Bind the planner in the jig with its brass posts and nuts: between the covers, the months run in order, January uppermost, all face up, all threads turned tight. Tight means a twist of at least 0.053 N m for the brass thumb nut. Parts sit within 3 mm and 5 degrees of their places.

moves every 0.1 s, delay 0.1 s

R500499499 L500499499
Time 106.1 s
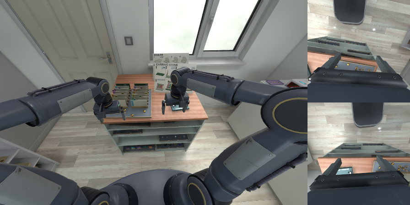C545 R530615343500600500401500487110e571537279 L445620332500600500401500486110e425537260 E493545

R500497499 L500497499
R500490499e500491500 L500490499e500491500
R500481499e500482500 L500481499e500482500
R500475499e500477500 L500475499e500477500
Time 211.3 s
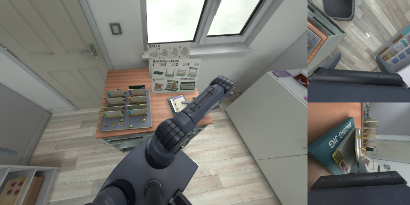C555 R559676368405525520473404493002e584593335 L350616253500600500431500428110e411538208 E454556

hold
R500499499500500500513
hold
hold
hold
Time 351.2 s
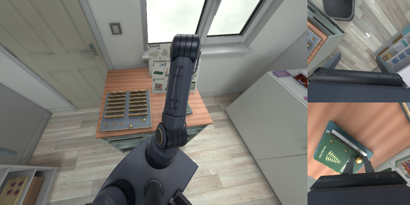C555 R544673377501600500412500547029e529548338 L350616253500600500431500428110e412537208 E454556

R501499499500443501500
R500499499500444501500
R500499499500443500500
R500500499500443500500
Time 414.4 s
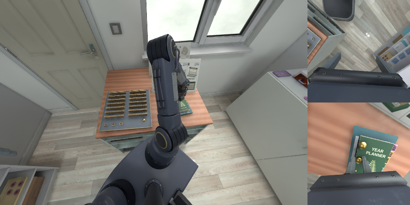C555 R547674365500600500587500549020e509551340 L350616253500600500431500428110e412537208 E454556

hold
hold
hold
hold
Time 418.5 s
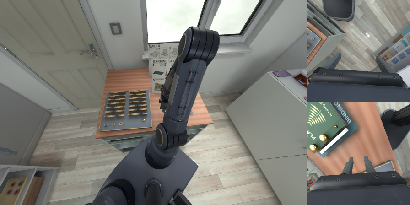C555 R520671347500600500472500404033e533539323 L350616253500600500431500428110e412537208 E454556

R458505475500484500500e468500506
R457505478500484501500e463501505
R457504481500483501500
R457505485500483500500
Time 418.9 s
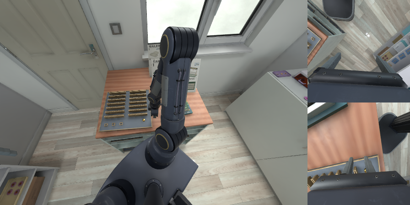C555 R502673337500600500496500400033e520539325 L350616253500600500431500428110e412537208 E454556

R456505489500483500500
R457506492499483501500
R470510495499488501500
R486514498
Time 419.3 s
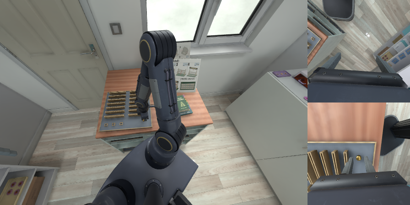C555 R486675333501600500518500402033e505541326 L350616253500600500431500428110e412537208 E454556

R496510499500498500500
hold
R501500500
hold
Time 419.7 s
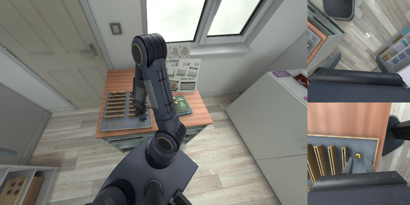C555 R482679333501600500524499403033e499545328 L350616253500600500431500428110e412537208 E454556

hold
R501502499
R501505499
R502510499
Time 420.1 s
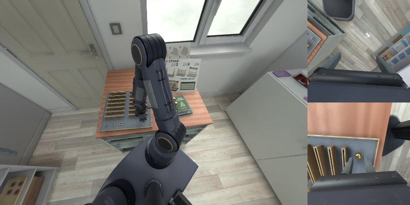C555 R482680333501600500523500403033e498545329 L350616253500600500431500428110e412537208 E454556

R502513500501500501500
R502512500
R502508499
hold
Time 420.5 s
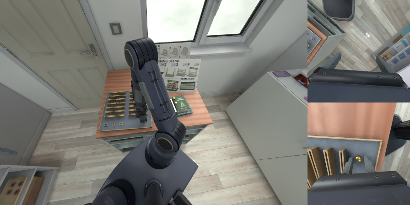C555 R482685333500600500523500403033e492548330 L350616253500600500431500428110e412537208 E454556

hold
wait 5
R501499500500500500466
hold
hold
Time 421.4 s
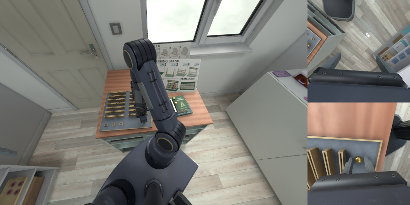C555 R482686333500600500524500403033e491549330 L350616253500600500431500428110e412537208 E454556

hold
hold
hold
hold
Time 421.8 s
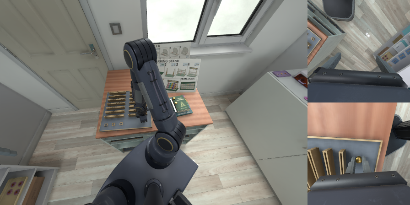C555 R482685333500600500524500403019e491549330 L350616253500600500431500428110e412537208 E454556

hold
R501491500
R502482500
R510477502500496500500
R519478505500492500500
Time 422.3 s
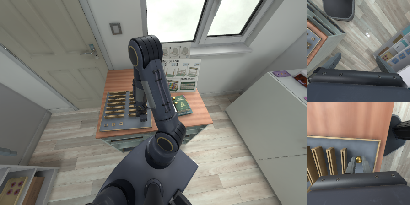C555 R483681333500600500524500403019e496546329 L350616253500600500431500428110e412537208 E454556

R530484509500487500500
R538490511500483500500
R542493512500481500500
R542494512500481500500
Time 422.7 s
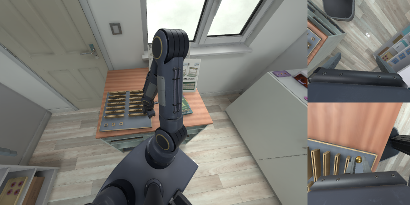C555 R496675337500600500544501410019e515541328 L350616253500600500431500428110e412537208 E454556

R542494512500481500500
R541494512500481500500
R542493513500481499500
R542493513500481500500
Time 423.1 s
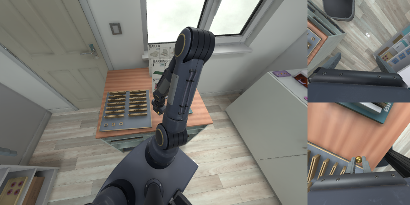C555 R513672342499600500567500425019e532540326 L350616253500600500431500428110e412537208 E454556

R542493512500481500500
R542494512500480500500
R542494512500480500500
R543493512501480500500
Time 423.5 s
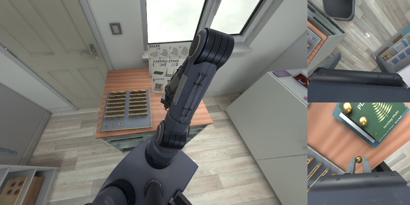C555 R531670348499600499585500447019e541539321 L350616253500600500431500428110e412537208 E454556

R542493511501480500500
R539495511500481500500
R530501509500486499500
R517508505500492499500
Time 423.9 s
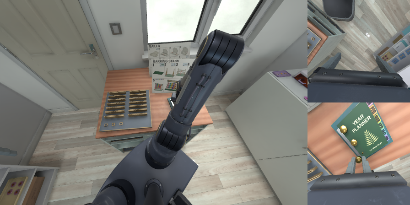C555 R546668353499600500595501468019e546539318 L350616253500600500431500428110e412538208 E454556

R507507501
hold
hold
hold
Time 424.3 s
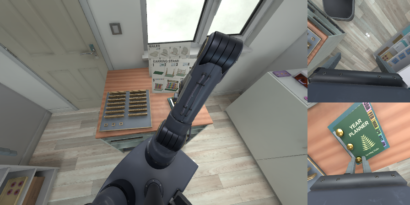C555 R550670354500600500597500475019e548541320 L350616253500600500431500428110e411538208 E454556

R500502499500499500500
R500504499
R501505499
R501505499e507504503
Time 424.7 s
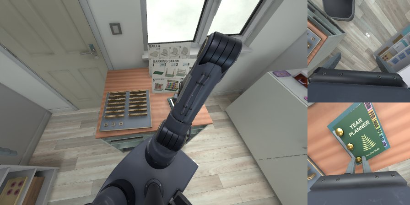C555 R550671354500600500597500476019e548542321 L350616253500600500431500428110e411538208 E454556

R500504499
R500503499
hold
hold
R501501499501514500506
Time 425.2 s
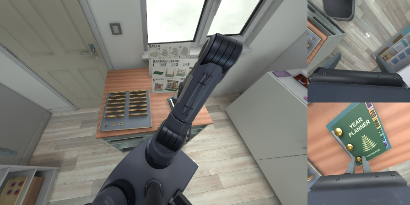C555 R550673354500600500597500476019e550543322 L350616253500600500431500428110e411538208 E454556

R501501499501529500500
R501501499500542500500
R501501500500551500500
R501501499500556500500
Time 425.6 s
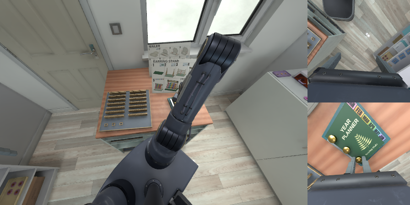C555 R550673354500600500582500443019e549543323 L350616253500600500431500428110e411538208 E454556

R501501499500558500500
R501501499500557500500
R501501499500557500500
R501501499500557500500
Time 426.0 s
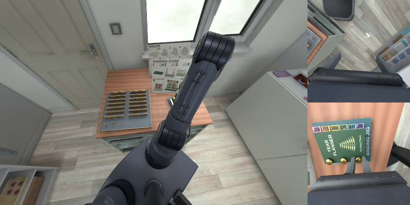C555 R550673354500600500525500403019e545542324 L350616253500600500431500428110e412538208 E454556

R500501499500557500500
R500501499500557500500
R500501499500558500500
R500501499500557500500
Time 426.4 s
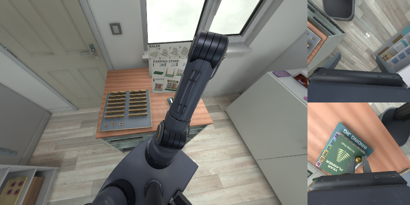C555 R550673354500600500438500421019e542542326 L350616253500600500431500428110e412538208 E454556

R500501499500557500500
R500501499500558500500
R500501499500557500500
R500501499500557500500
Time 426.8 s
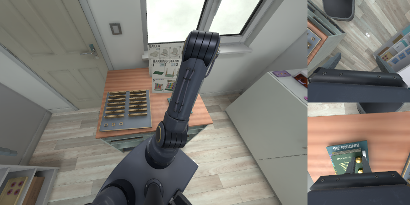C555 R550673354501600500400501493019e537542328 L350616253500600500431500428110e412538208 E454556

R500501499500556501500
R500501499500557501500
R500501499500557500500
R500501499500557500500
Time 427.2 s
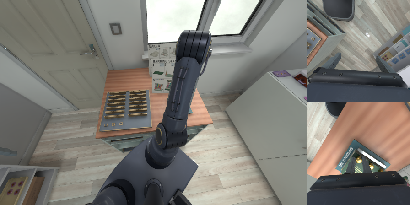C555 R550673354500600500420500560019e532542330 L350616253500600500431500428110e412537208 E454556

R500501499500557500500
R500501499500556500500
R500501500500558500500
R500501500500558500500
